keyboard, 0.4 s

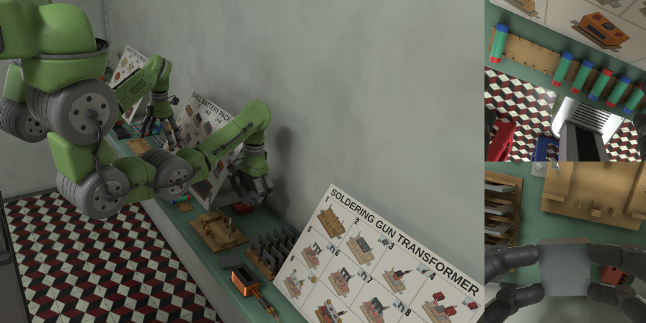R 61 660 1030, 1 100 0, -71 0 71, 36, tips 18 -27 130, 18 25 130, -18 26 130, -18 -26 130. L -250 637 1340, 0 100 0, 80 0 -60, 126, tips 18 74 147, 18 -74 147, -18 -74 147, -18 74 147. Base. Camera 787, 3 47 88, 100 -6 0

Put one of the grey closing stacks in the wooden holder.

R> a61 f1 s31 e12 x14 thumb 0 2 -1 index 0 -4 -3 middle 0 -3 -2 ring 0 2 -2
